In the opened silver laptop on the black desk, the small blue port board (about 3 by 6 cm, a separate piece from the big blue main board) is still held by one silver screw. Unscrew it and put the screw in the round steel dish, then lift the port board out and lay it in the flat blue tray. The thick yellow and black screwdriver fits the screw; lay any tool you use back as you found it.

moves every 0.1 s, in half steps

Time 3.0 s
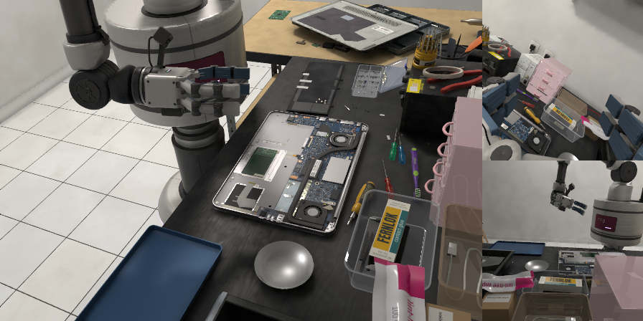C539 R495589410599507487490471405120e435505437

R500500500500500500497
R512500514505492503500
R529500536514476508491
R548500564522460513500
R558500586530448520491
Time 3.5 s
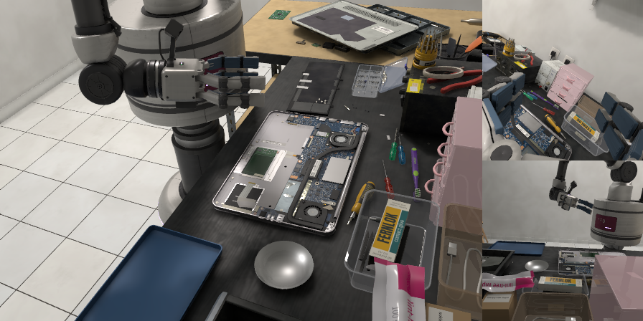C539 R502589419599514510512483402110e441502438

R554504596532442529500
R544506597530440535490
R529512592526442542500
R514516585521444546490
R502520574516448552500
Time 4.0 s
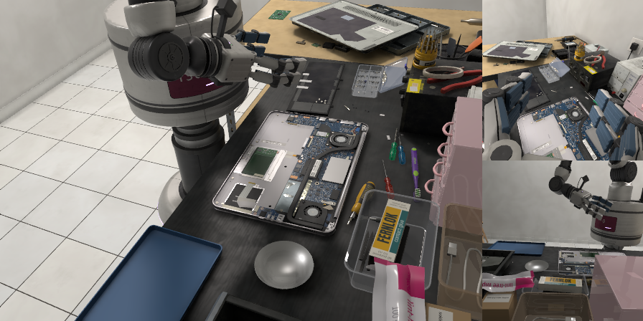C539 R510592444568537563560521423092e460496441

R492524560509450555490
R485528545501450557500
R481532531491452558490
R481536512482456557500
R484540495475458557489
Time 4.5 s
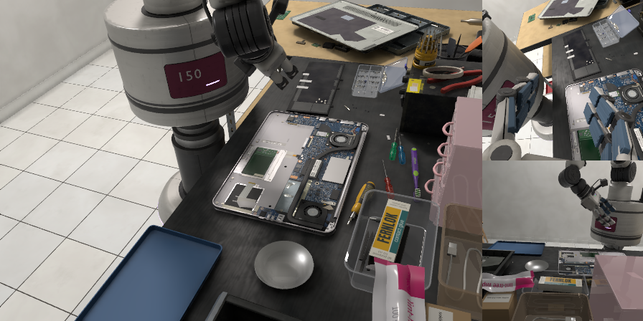C539 R506601453509564577567553448078e479493447

R494544475465460554500
R505544461458464550488
R519542446449466542500
R537544436443466536489
R559542430437468527500
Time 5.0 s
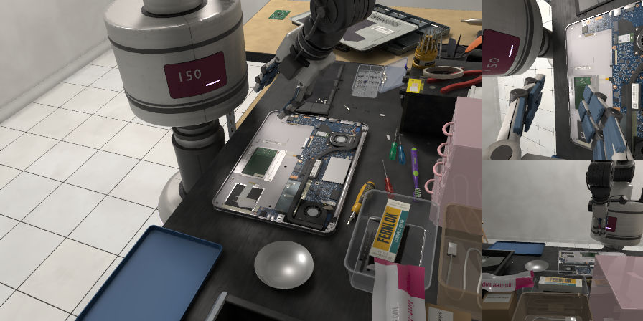C539 R511612439458583537561556444058e499497456

R580538429436470517490
R599530433435470507500
R611526441437472499492
R620520456444474492500
R625516468450476486493
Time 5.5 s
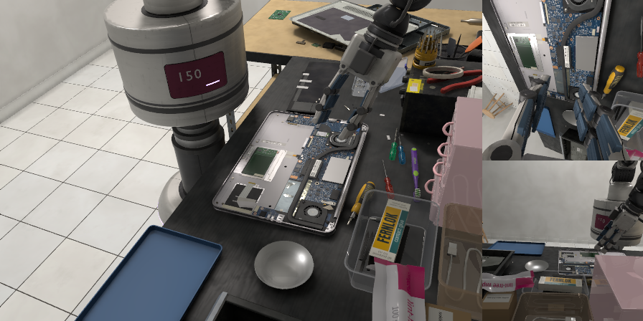C539 R539619424454586477575523438045e518505469

R616522474455478482500
R600536474462480482495
R560556471475486487500
R513572466488494493500
R485570467
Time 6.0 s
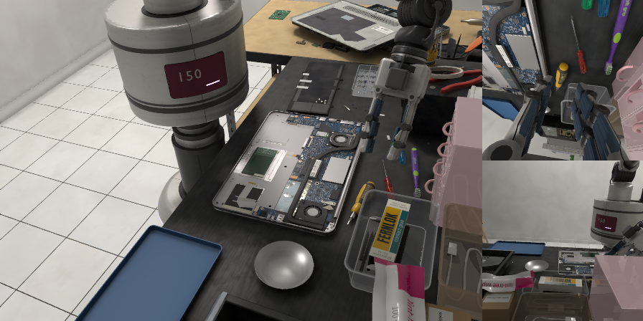C539 R556632416468581452583500444038e527518475

R479558473
R486536485
hold
hold
hold
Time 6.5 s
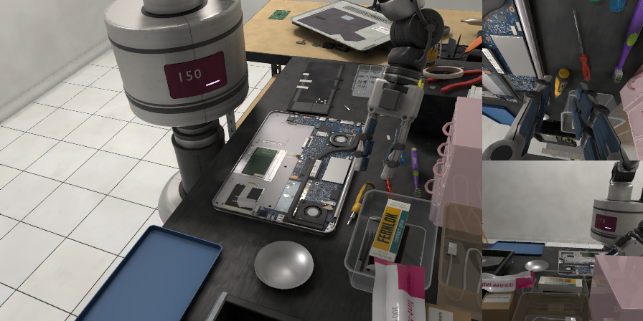C539 R554638413468582452583500444038e527524471

R498504499500500500497
R494510494
R490518489500500500497
R488522486
R487522487
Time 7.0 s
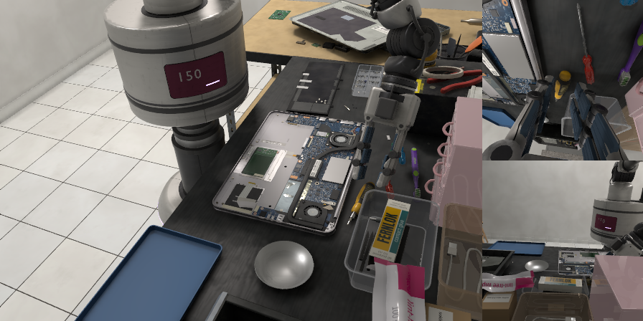C539 R551642411468582452583500444034e527526470

R487522487
R488520488
R495514492
hold
R500500500
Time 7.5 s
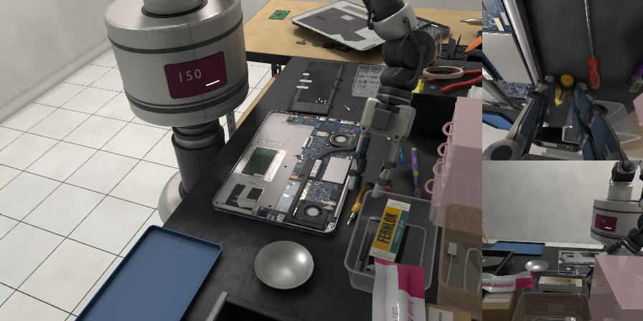C539 R550645409468582452583500444034e526529468

R499498502500498500484
hold
R500500500
hold
hold
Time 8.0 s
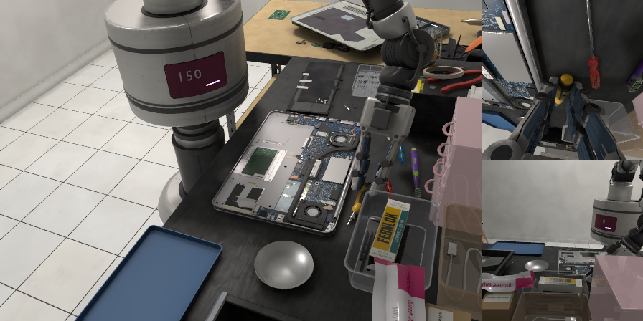C539 R550645409468582452584500445021e526529468

hold
hold
R500500500500500500496
hold
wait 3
R505488508
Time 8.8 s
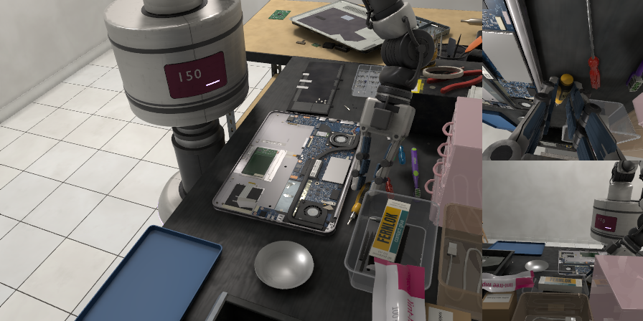C539 R550645409468582452583500445021e526529468

R506472518
R495450532505502496500
R477438535511504490500
R449438499526508476500
R429446459539512463500
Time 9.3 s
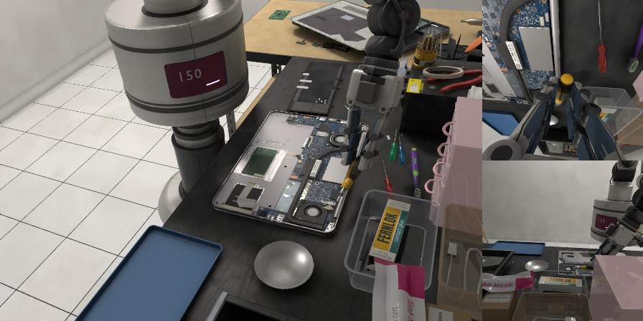C539 R543631413478591464581497442021e520511468

R425452443542514458500
R431458449537512462500
R436466459533512464500
R430472465533512464500
R417474466537512462500
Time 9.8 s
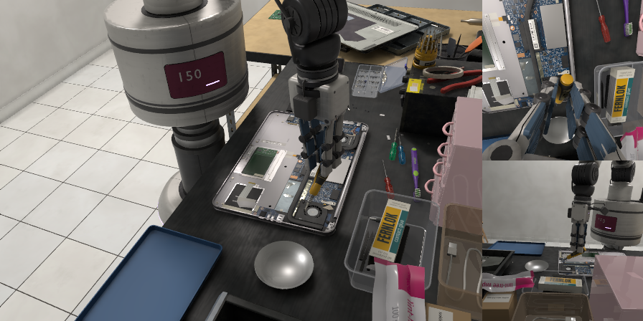C539 R526623402506600495572492432021e493497452

R409476466542512458500
R402482462545514452500
R394490459547514449500
R393498461544514450500
R393508464542514453500
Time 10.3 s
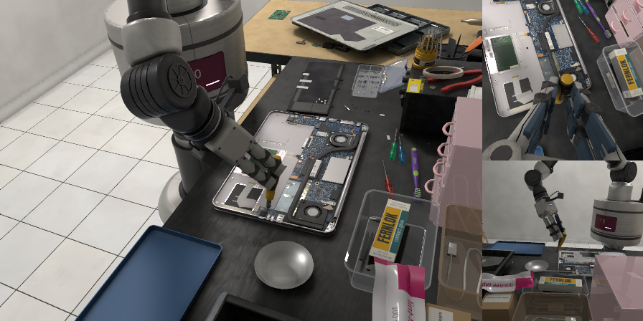C539 R497618392552579532559494419021e462510434

R405520468539512458500
R419530475534510467490
R447544487522506478500
R474550496511504490500
R491542499
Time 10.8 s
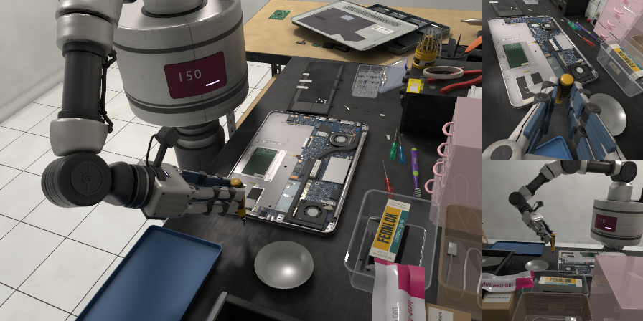C539 R483627387569558543553500415020e444542426

R497524501
R497512501500500500500
hold
hold
hold
R502508501
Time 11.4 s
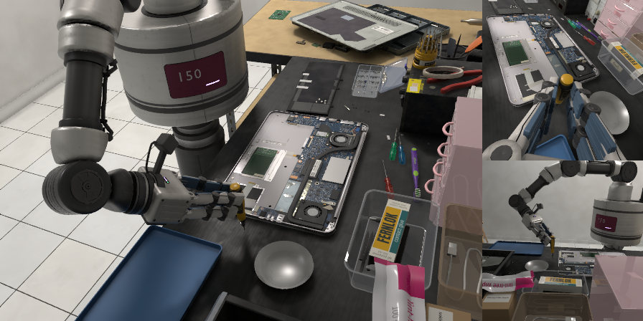C539 R482629387570557543553500415020e444545426

R502510501498500503500
R502510501494500510500
R502508501489500519500
R503506499479500534500
R503504502472500546500
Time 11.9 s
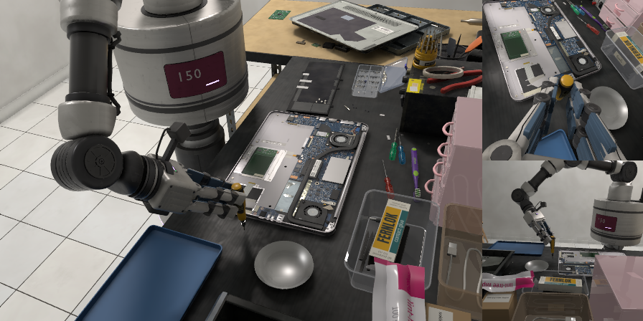C539 R483628387560571536552500415020e447534426

R502502504469500551500
R504502505470500554500
R504502505470500554500
R506504506470498554500
R508504507468498553500
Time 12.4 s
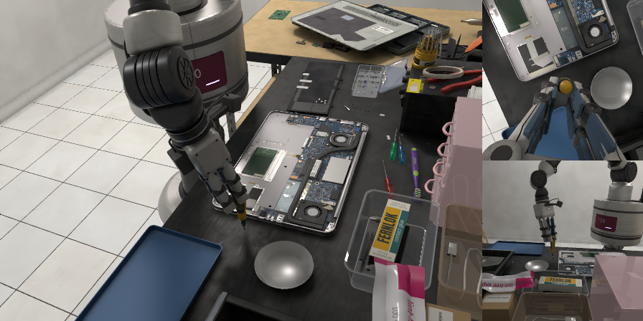C539 R484626388519597512553500415020e462506435

R509506508470500550500
R510506506475500541500
R507506504482500529500
R502496501490500517500
R500482500496502507500
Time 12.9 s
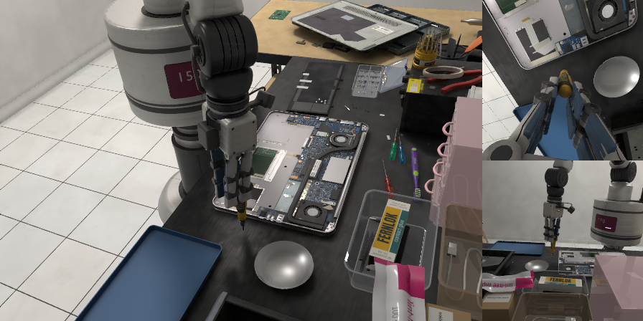C539 R486625389493600496552500415020e475498442

R502462504499510502500
R505452508500522500500
R509466517500548500500
R513486524501572498500
R516498528499582497500
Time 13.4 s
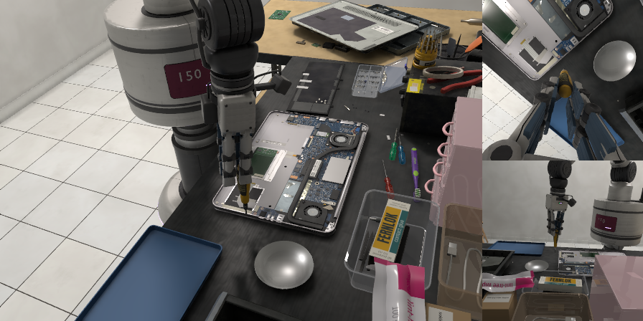C539 R488617393492600498513500401020e475493447

R516500528499586497500
R516500528499586497500
R517500529500586496500
R519502530500586496500
R519504530499584497500
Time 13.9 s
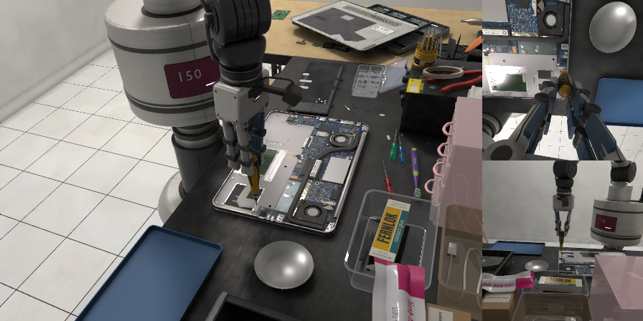C539 R493617401496600503438500422020e477491449

R519508526499572497500
R515508521501552498500
R507504511501530498500
hold
R500500500
